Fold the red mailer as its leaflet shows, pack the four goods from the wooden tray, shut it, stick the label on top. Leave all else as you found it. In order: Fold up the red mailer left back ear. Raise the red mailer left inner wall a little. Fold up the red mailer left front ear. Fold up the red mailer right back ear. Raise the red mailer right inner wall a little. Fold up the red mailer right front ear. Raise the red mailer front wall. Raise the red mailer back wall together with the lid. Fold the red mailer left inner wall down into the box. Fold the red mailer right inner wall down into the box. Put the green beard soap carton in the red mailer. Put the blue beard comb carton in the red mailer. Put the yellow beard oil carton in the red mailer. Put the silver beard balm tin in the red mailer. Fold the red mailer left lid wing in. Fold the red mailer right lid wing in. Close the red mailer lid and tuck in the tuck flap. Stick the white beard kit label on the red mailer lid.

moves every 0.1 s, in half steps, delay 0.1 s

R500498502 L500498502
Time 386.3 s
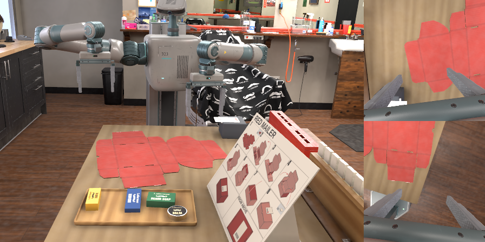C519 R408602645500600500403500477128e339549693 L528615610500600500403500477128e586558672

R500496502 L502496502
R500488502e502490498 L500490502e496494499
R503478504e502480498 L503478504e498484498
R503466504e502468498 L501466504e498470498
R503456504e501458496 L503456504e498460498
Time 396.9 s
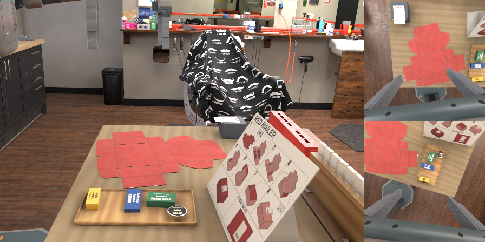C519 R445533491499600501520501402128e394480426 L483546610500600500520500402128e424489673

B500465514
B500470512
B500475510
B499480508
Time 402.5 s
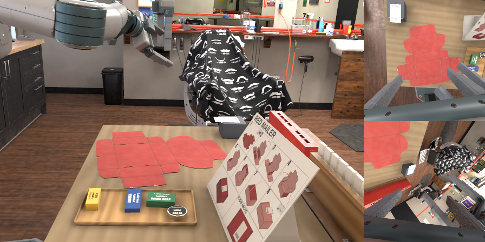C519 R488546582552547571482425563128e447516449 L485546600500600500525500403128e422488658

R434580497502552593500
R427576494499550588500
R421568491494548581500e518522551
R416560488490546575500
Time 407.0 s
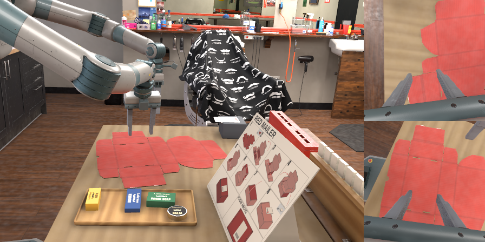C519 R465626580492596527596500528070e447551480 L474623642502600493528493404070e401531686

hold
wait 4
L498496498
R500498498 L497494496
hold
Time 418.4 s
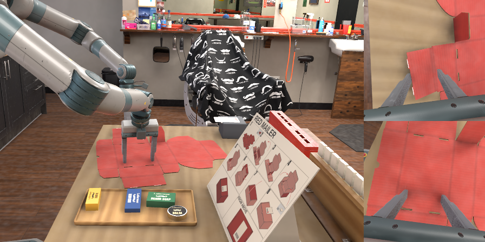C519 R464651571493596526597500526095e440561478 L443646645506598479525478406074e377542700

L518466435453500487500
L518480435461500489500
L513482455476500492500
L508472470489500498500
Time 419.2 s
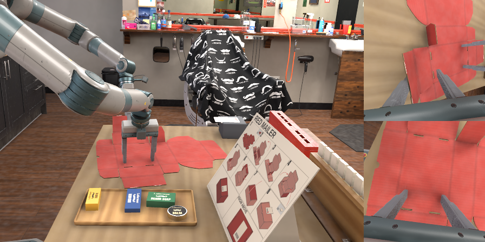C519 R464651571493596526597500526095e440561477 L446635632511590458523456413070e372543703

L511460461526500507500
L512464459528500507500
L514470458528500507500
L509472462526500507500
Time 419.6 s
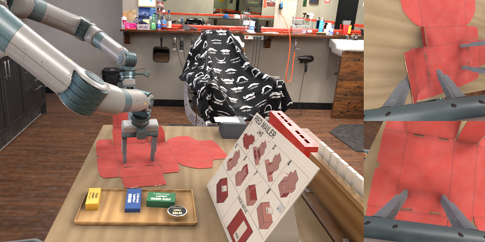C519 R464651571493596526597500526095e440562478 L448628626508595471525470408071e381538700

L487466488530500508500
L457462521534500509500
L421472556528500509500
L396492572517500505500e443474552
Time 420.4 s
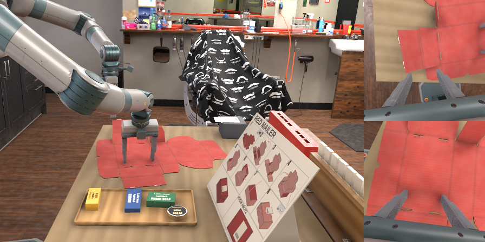C519 R464651571493596526597500526095e440561478 L425626631503600493526492404070e380532703

L477606433e525576450
L498596447e527562452
L506562468
hold
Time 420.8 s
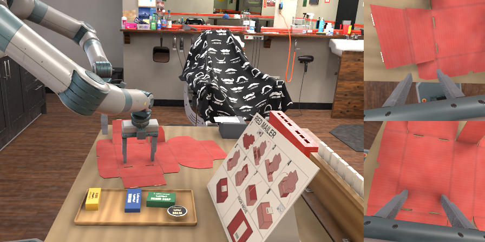C519 R464651571493596527597500526095e440561478 L421643622502600493526493404070e382544697

L501510496
hold
hold
hold
L502520498
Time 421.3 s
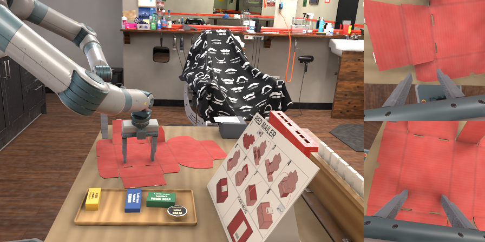C519 R464651571493596526597500526095e440561478 L421645621502600493526493404070e383546695

L502538498
L503544493
L504534491
L505518485
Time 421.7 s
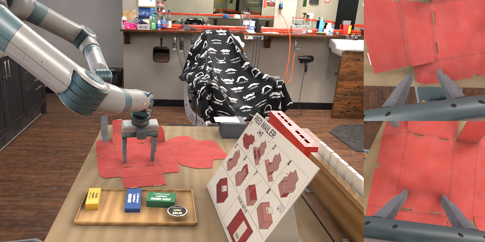C519 R464651571493596527597500526095e440561478 L421649620502600493526492404070e382549694

L506508480
hold
L504502487
L504494491
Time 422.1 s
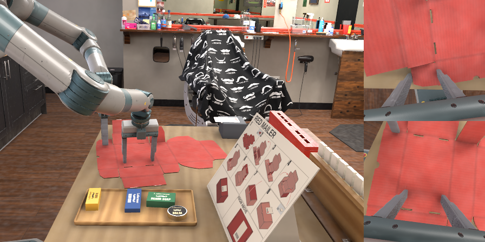C519 R464651571493596526597500526095e440561478 L421651618502600494526494404071e384551691

L504486491
L504472487
L507460482
L509450472
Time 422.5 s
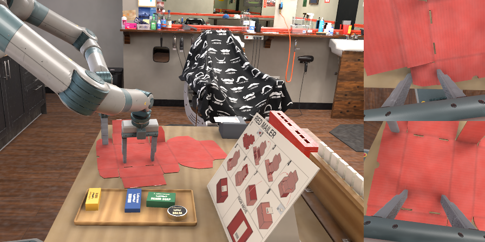C519 R464651571493596526597500526095e440561478 L421650618502600494526494404072e384550691

L512442457e529478490
L518438437e542478477
L523440418496502499506
L526462405
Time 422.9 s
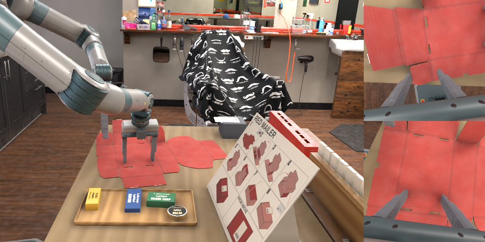C519 R464651571493596526597500526095e440561478 L422641615501600496526495404074e388546690

L527490399
L528522397
L527550401
L521574422
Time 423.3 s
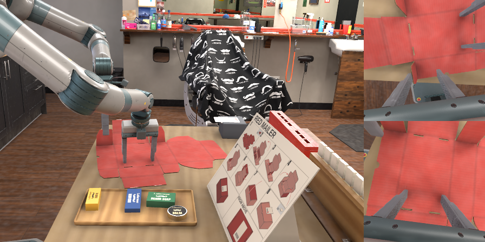C519 R464651571493596527597500526095e440561478 L426634600501600496526496404069e399546680

L514582448e504550450
L510568467e498538468
L504538481e498520482
L500494500e498496509
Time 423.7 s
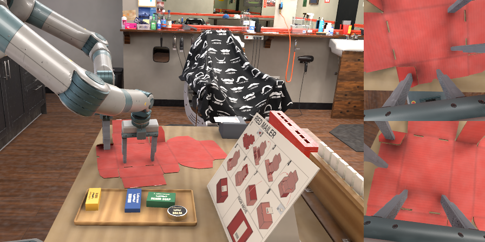C519 R464651571493596527597500526095e440561477 L429645589501600494526494404070e401554669

L494450524e495470536
L489414547e490446561
L485404560e483440571
L485428550e486452554
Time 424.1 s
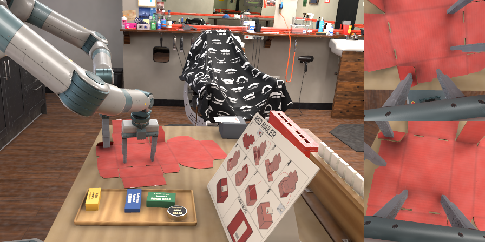C519 R464651571493596527597500526095e440562478 L429640591502600493525493404070e401551673

hold
hold
hold
hold
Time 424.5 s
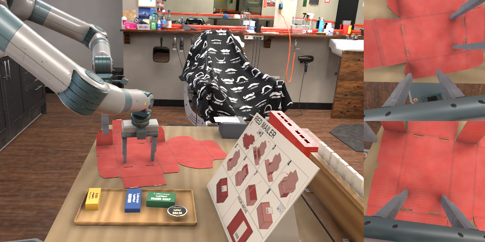C519 R464651571493596527597500526095e440561478 L427631597502600493525492404070e399545680

hold
hold
hold
R498526498500502500500 L504500501500504500500
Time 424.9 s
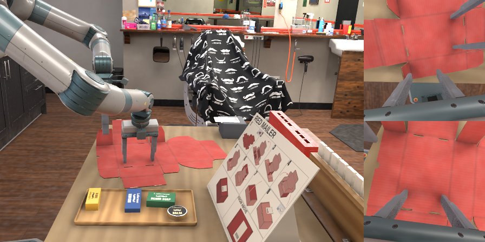C519 R464651571493596527597500526095e440561478 L427631597502600493525493404070e399545680

R507508493498512502500 L518500507499524494500
R518488486496524503500 L533502512496548491500
R529468480493546507500 L544502518495566487500
R536452477490564510500 L548502517495574485500
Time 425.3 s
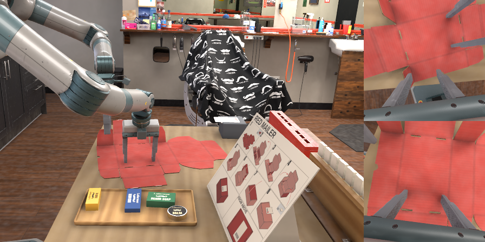C519 R466650570494596526598501519096e440561477 L430632598504600491510491401070e399544681

R538442478490576510500e513478493 L548500517497578482500e507464513
R542446475488580511474 L546502515497578482500e508464511
R546452475488580511500 L546506515497578484500
R554460473488578511500 L546510515497578484500
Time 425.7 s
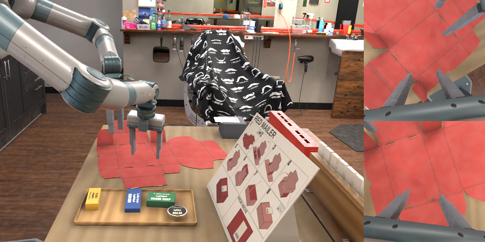C519 R472642566498598522597507477072e442558475 L439632601508599486466490407070e400539683

R558472472488578511500 L546514515497578484500
R560480472488580511500 L544520516495578483526
R562490472488580511500 L540524515495578483500
R562496472488580511500 L537528513495578483500e509490494
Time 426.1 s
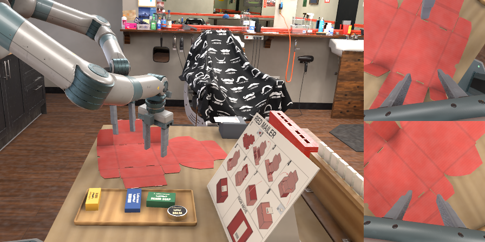C519 R482637562500599516577510437070e443556476 L446635603509598480428492431092e401535684

R560508472488578511500 L533534510497576484500e513498485
R556520475490576510500 L530542508497570484500
R545538479491564508500 L526554507498550488500
R530548486493546505500 L522564506
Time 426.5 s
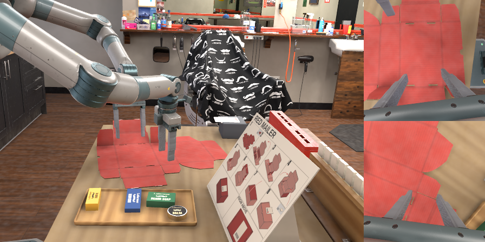C519 R492639557499600509541509409070e444557482 L452641605507596474406498467096e402534683

R513540491495526503500 L513560504
R504522497498512500500 L506550501
L500542500
R498500498 L500536500
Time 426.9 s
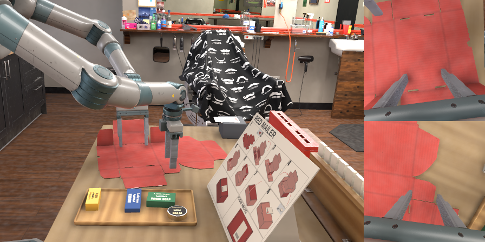C519 R495645556498600507526507404070e444559487 L455650606507596473403500474096e402540679

L498532500
hold
hold
hold
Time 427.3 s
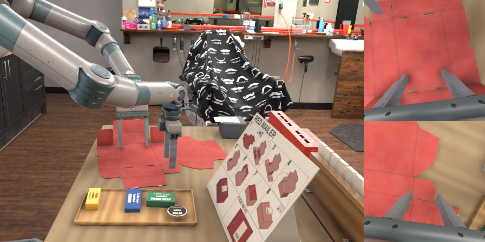C519 R495645556498600507526507404070e444559487 L455651606507596473403500474095e402541678

hold
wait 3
R504500501
hold
R504500501
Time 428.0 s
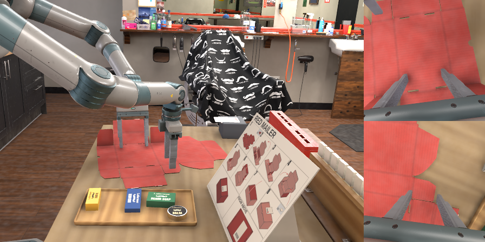C519 R495645556498600507526507404070e444559487 L455651606507596473403500474095e402542678

hold
hold
hold
R504522499
R505540497
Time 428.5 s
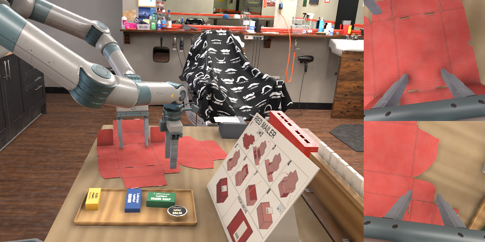C519 R495645556498600507526507404070e444559488 L455651606507596473403500474095e402541678

R504546499
R501534506e498506519
R499518515
R496506519
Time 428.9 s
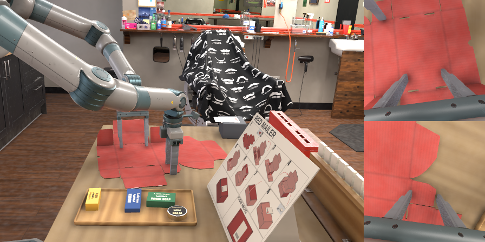C519 R496651556498600507526507404070e443561490 L455651606507596473403500474095e402541678

hold
hold
R498496511
R498486511
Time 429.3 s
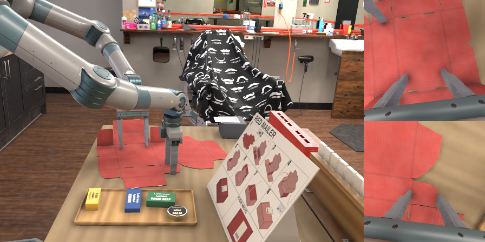C519 R496651557499600506526506404071e443561492 L455651606507596473403500474095e402541678

R497474515
R496462519
R492450530
R488442543
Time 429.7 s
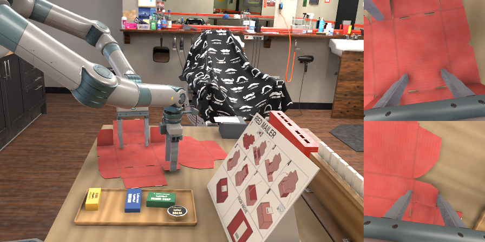C519 R495647558499600506526506404072e444560491 L455651606507596473404500474095e402541678

R482438565
R477442582504500501500
R474464597505500503507
R472492603507500503500
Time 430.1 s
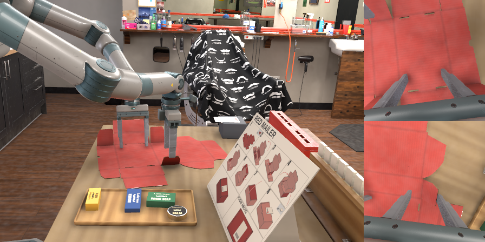C519 R494636566499600504525504403073e446556494 L455651606507596474404500474095e403541678

R472524603
R473552599e485522576 L498532498500502500500
R479576578
R486584552 L496532501
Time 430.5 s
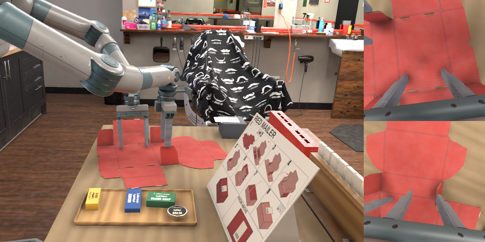C519 R489636584499600505525505403067e447556507 L455651606508596473404500474095e402542678

R492570532
R494538522
R500494498
R506450476
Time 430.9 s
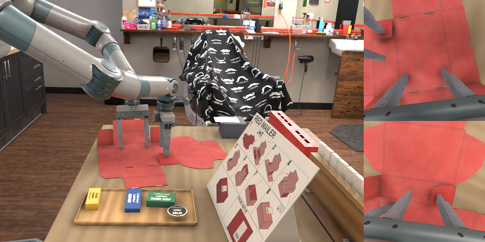C519 R488647588498600506525507403070e443560515 L455651606507596473404500474095e403541678

R515414450
R513404432
R485424413e517476389
R451456396
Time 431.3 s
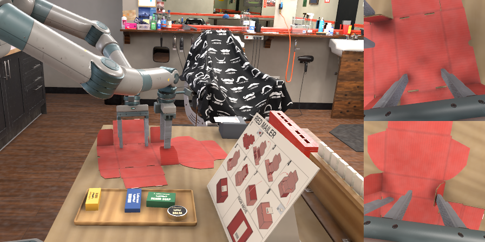C519 R489634581499600507525507404070e446557506 L455651606507596473404500474095e403541678

R434490372
R437512357
R455528346
R469538341
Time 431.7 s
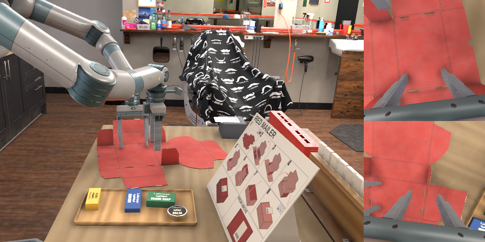C519 R480632560499600507525507404070e444557483 L455651606507596473404500474095e403541678

R479548341e453496367
R485552352
R489562384
R492566420
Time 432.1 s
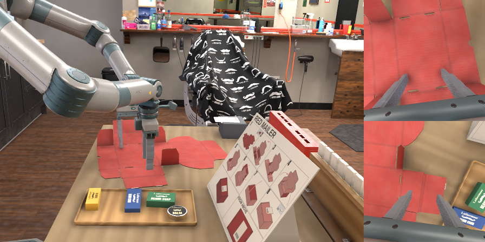C519 R476639535499600507525507404070e437557460 L455651606507596474404500474095e403542678

R496552458
hold
hold
hold
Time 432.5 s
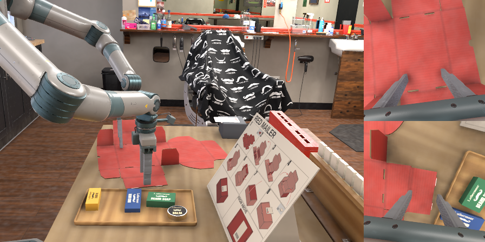C519 R475647527498600507525507404070e432559454 L455651606507596474404500474095e403542678

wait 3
R500502502
hold
hold
R501514504
R501524506
R500530508
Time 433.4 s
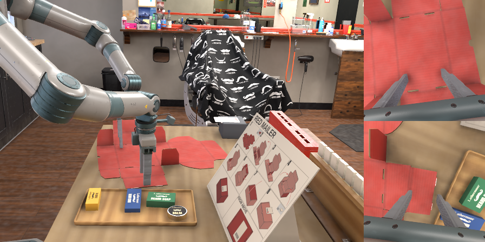C519 R475647527498600507525507404070e432559454 L455651606507596474404500474095e403542678

R498526513
R497516517
R498508519
R497504517
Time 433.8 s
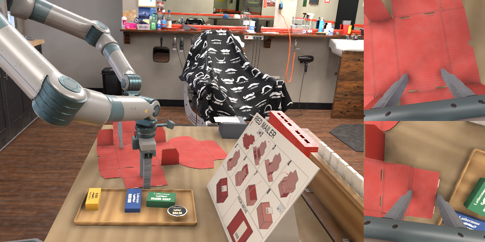C519 R475651529498600507525507403071e432561456 L455651606507596474404500474095e403542678

hold
R498496513
R498486511
R497472515
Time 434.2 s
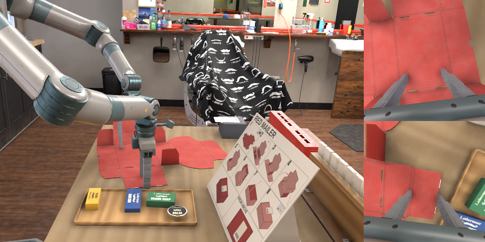C519 R475651530498600505525506403072e432562457 L455651606507596474404500474095e403542678

R496460519
R494450530
R491444538
R489444547
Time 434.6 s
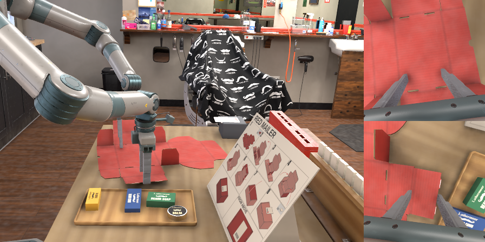C519 R474646530499600505525505403073e433560457 L455651606507596474404500474095e403541678

R489450547504498501507
R496466519e507484495
R507490482
R515526452
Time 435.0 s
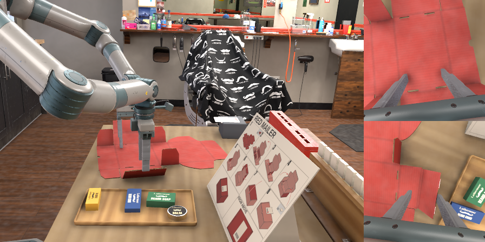C519 R473638535498600505525505403072e435557458 L455651606507596474404500474095e403542678

R515556444
R510572459
R505570483
R500548508
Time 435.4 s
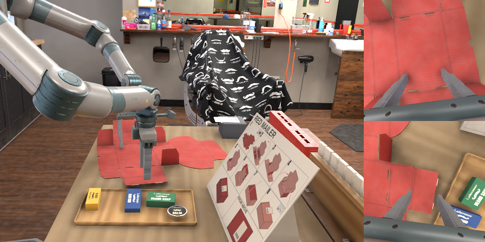C519 R475644528498600507526507404070e433558454 L455651606507596474404500474095e402541678

R494526524502500500500
R494500530506500501500
R493486528515500503500
R493474528528500507500
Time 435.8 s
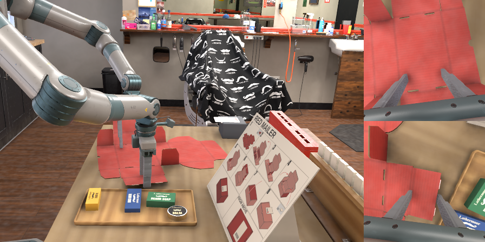C519 R474650530498600508526508404071e432561456 L455651606507596474404500474095e403541678

R491466534539500511500
R489460545547500513500
R485458556550500515500
R483470567547500513500
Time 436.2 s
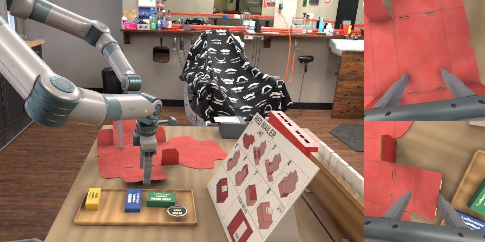C519 R474645531494597523525524406075e429560450 L455651606507596474404500474095e403541678

R484482564539500511500
R489482545e493506497
R492472532511500502500
R492460524498500498500
